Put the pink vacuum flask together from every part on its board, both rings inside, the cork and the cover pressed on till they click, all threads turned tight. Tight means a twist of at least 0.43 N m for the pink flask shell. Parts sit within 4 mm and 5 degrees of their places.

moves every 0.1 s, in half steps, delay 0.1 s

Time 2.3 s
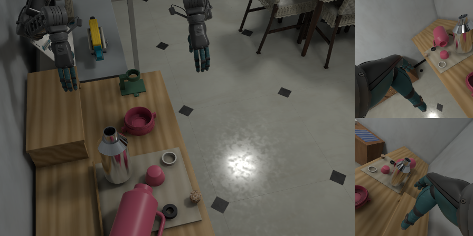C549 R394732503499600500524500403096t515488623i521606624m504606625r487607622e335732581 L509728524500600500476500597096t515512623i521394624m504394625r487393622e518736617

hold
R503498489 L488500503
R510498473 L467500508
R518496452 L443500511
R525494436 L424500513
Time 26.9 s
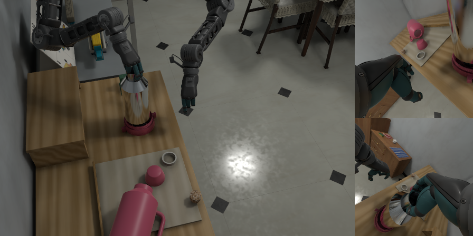C549 R450740514500600500556500417039t515518625i524571625m507572625r490544555e359731561 L501783515500600500507500600038t515490624i515417625m506456574r490459566e542729622

R500524500
R499524498t501521496i499490498m499489497
R501514497t500507499i499497499m500496499
Rt500499500i500501500m500501500
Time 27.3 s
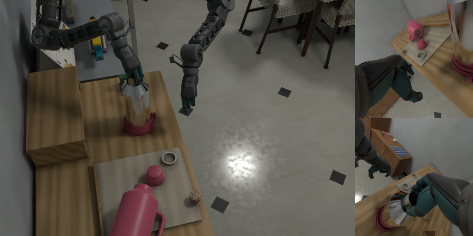C549 R450745514501600500556499417039t515517625i525571625m506572625r490544555e358733562 L501783515500600500507500600038t515490624i515417625m506456574r490459566e542729622

Rt500497500i500503500m500503500
Rt500495500i500505500m500505500
Rt500489499i500515499m500514499r500498504
Rt500492500i499512500m500511500r500499505
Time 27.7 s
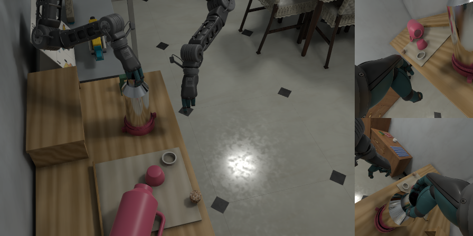C549 R450745514500600500556500417047t515513625i524575625m506576626r490543555e358733562 L501783515500600500507500600038t515490624i515417625m506456574r490459566e542729622

Rt500496500r500499505
Rm500501500r500499506
Rr500499505
Rt500501500i500499500r500499504
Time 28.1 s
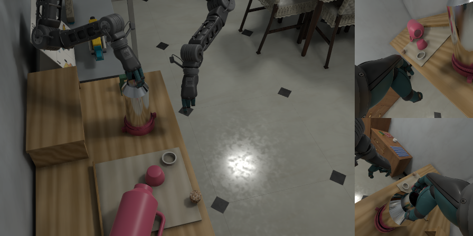C549 R450745514500600500557500417063t515507625i524586625m506586625r490541562e358733563 L501783515500600500507500600038t515490624i515417625m506456574r490459566e542729622

Rr500499503
hold
hold
R500486500
R500468500
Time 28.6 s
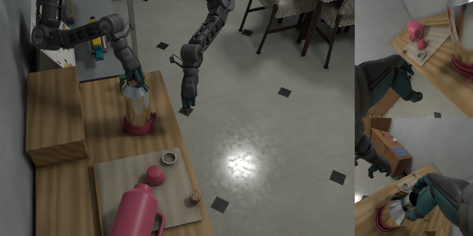C549 R450745514500600500556500417062t515508625i523585625m506585625r490540566e358733563 L501783515500600500507500600038t515490624i515417625m506456574r490459566e542729622

R500450500
R500442500
R501440502
R501444502
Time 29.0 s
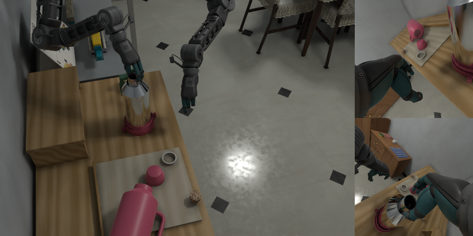C549 R450734514500600500556499417062t515508625i523585625m506585625r490540566e361729558 L501783515500600500507500600038t515490624i515417625m506456574r490459566e542729622

R500454500
R499468498
R500484500
R501494502
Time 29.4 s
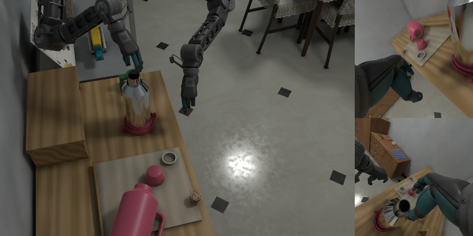C549 R450726514500600500556499417062t515508625i523585625m506585625r490540566e364727555 L501783515500600500507500600038t515490624i515417625m506456574r490459566e542729622

hold
hold
B501500501
B509500507
B524500518
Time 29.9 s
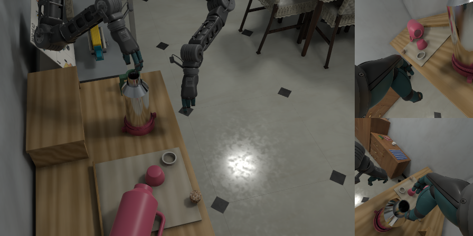C549 R450725514500600500556500417062t515508625i523585625m506585625r490540566e364727555 L501783515500600500507500600038t515490624i515417625m506456574r490459566e542729622

B539500529
B550499538
B555497542
B553496540
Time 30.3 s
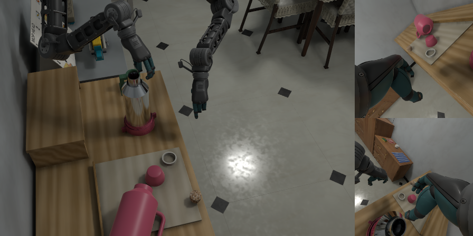C549 R466725500500600500564499423062t515508625i523585625m506585625r490540566e378727528 L517783505500600500497500600038t515490624i515417625m506456574r490459566e548729614

B545495534
B531496525
B515498513
hold
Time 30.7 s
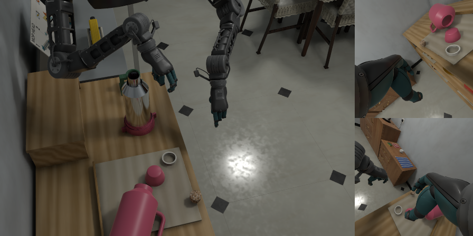C549 R482725486500600500571499429062t515508625i523585625m506585625r490540566e389727510 L532783496500600500488500599038t515490624i515417625m506456574r490459566e552729609

hold
hold
hold
hold
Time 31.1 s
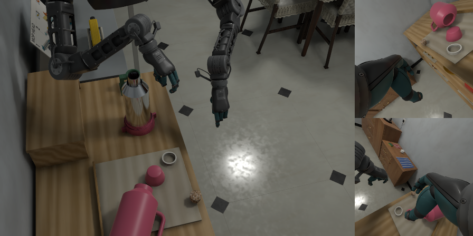C549 R481725487500600500571500429062t515508625i523585625m506585625r490540566e389727511 L532783497500600500488500599038t515490624i515417625m506456574r490459566e551729609

hold
hold
R500520493500494500500t500497500i500503500m500503500
R501542486500488500500t500492500i500509500m500509500
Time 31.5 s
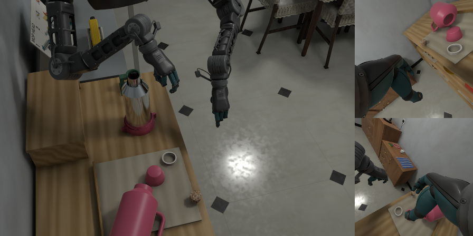C549 R481725486501600500571499430062t515508625i523585625m506585625r490540566e388727511 L532783497500600500488500599038t515490624i515417625m506456574r490459566e551729609

R501564478500482500500t500492500
R500578472500476500500
R499592468500472500500
R500600465500470500500
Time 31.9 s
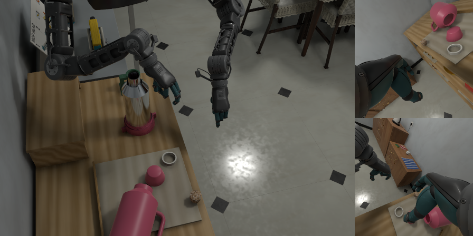C549 R481740481500600500581500442079t515500625i524594625m506594625r490540566e381730513 L532783497500600500488500599038t515490624i515417625m506456574r490459566e551729609

R502604464499468498500
R502606464501468497500
R502604464499470498500
R502602464500470500500
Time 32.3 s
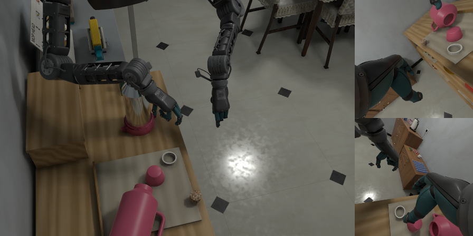C549 R482763474500600500593500463080t515499625i524594625m506594625r490540566e378731515 L532783497500600500488500599038t515490624i515417625m506456574r490459566e551729609

R502602464500468500500
R502600464499470498500
R502592468499472498500
R501580474499476498500
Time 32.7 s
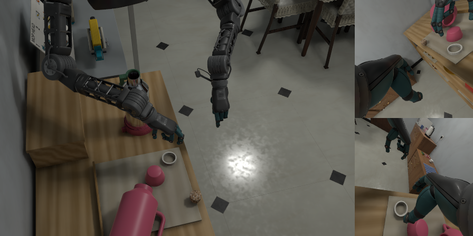C549 R482785466500600500599500484080t515499625i524594625m506594625r490540566e384730514 L532783497500600500488500599038t515490624i515417625m506456574r490459566e551729609

R501558478497482499500
R501540486498486501500
R500522493
hold
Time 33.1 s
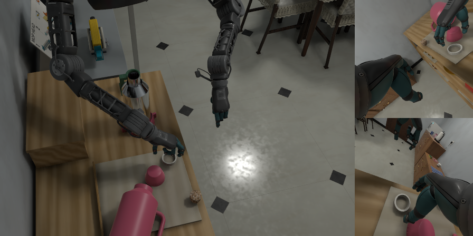C549 R482797462500600500600500497080t515499625i524594625m506594625r490540566e390730513 L532783497500600500488500599038t515490624i515417625m506456574r490459566e551729609

R500500500
hold
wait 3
R499500503
hold
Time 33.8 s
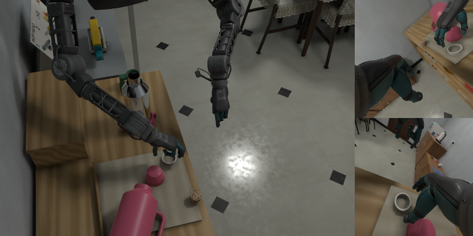C549 R482797462500600500600500497080t515499625i524594625m506594625r490540566e390730514 L532783497500600500488500599038t515490624i515417625m506456574r490459566e551729609

hold
hold
R505514509
R508528516
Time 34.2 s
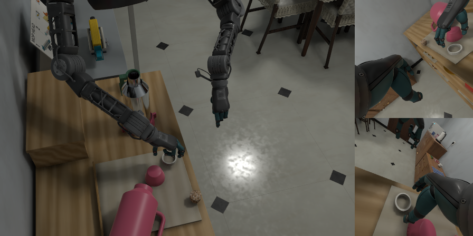C549 R482798463500600500600500497080t515499625i524594625m506594625r490540566e390730514 L532783497500600500488500599038t515490624i515417625m506456574r490459566e551729609

R509538518
R506540510
R503540505
R501532502
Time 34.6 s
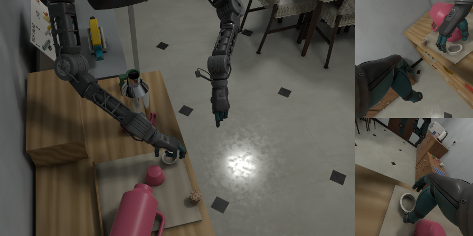C549 R483806466500600500600500497080t515499625i524594625m506594625r490540566e394732516 L532783497500600500488500599038t515490624i515417625m506456574r490459566e551729609

R500520500
hold
hold
Rt500505500i500494500m500494500
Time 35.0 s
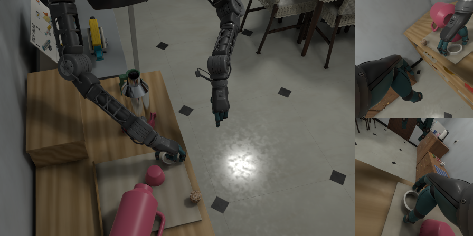C549 R484809466500600500600500497080t515499625i524594625m506594625r490540566e395732517 L532783497500600500488500599038t515490624i515417625m506456574r490459566e551729609

Rt500511500i500488500m500488500
Rt500511500m500488500
Rt500511500i500489500m500488500
Rt500509500i500495500m500495500
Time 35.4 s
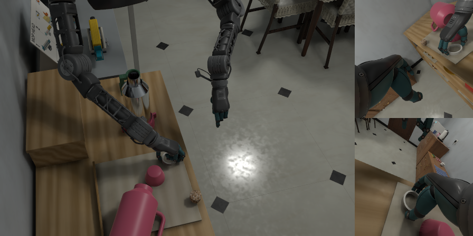C549 R483809466500600500600500497056t515510625i524582626m506582625r490540566e395732517 L532783497500600500488500599038t515490624i515417625m506456574r490459566e551729609

Rt500498500i500499500m500499500
Rt501505500i500498500m500498500r500500499
Rt501512499i500495500m500494499r500500497
R500498500t501518498i499492499m500492498
R500486500r500500497
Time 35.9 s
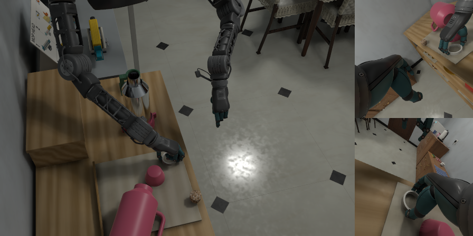C549 R483809466500600500600500497054t515512625i524581626m506580625r490540564e395732517 L532783497500600500488500599038t515490624i515417625m506456574r490459566e551729609

R500470500t501518498i499489499m500490498r500500497
R500458500
R500454500r500500497
R500458500i499490499r500501497
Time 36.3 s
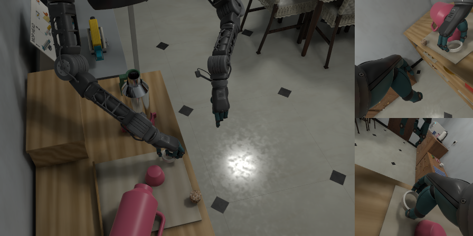C549 R483802466500600500600500497053t515512625i524580626m506579625r490540561e392731516 L532783497500600500488500599038t515490624i515417625m506456574r490459566e551729609

R500468500
R500482500r500501497
hold
R500500500502500499500
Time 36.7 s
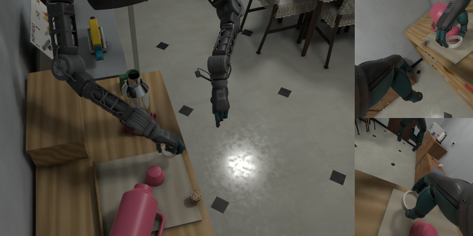C549 R484797466500600500600500497053t515512625i524580626m506579625r490541557e389731515 L532783497500600500488500599038t515490624i515417625m506456574r490459566e551729609

Rr500501499
hold
R498498501500498500500
R495486508500492500500
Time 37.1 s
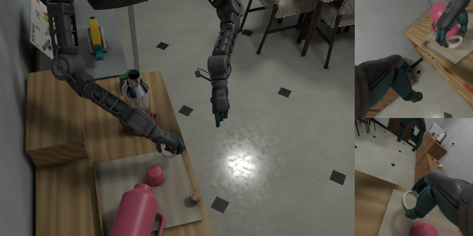C549 R483797466500600500600500498053t515512625i524580626m506579625r490542556e389731515 L532783497500600500488500599038t515490624i515417625m506456574r490459566e551729609

R491470512500486500500
R487452517500480500500
R483438522500474500500
R480426528500468500500e468478477
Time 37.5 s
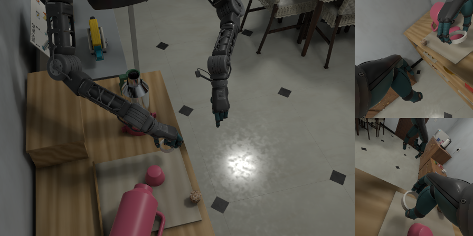C549 R481787470500600500599500512053t515512625i524580626m506579625r490542556e384729513 L532783497500600500488500599038t515490624i515417625m506456574r490459566e551729609

R477420532501464502500
R476416533501462502500
R477416532501464502500
R476418533501464502500
